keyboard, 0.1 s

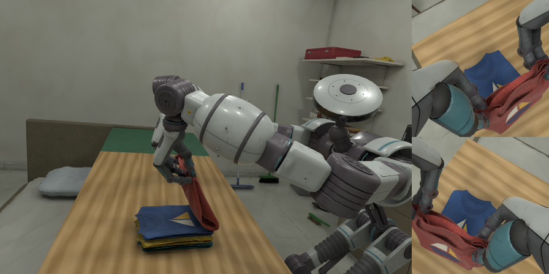R -54 303 943, 67 74 -1, -71 64 -29, 0, tips 23 49 153, 30 71 154, 5 61 154. L -21 305 794, 63 73 26, 76 -65 1, 0, tips 22 -46 154, 31 -65 156, 6 -61 153. Base. Camera 551, 3 22 97, 99 -11 0

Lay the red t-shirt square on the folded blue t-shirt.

R> a3 f1 s1 L> a3 f1 s1
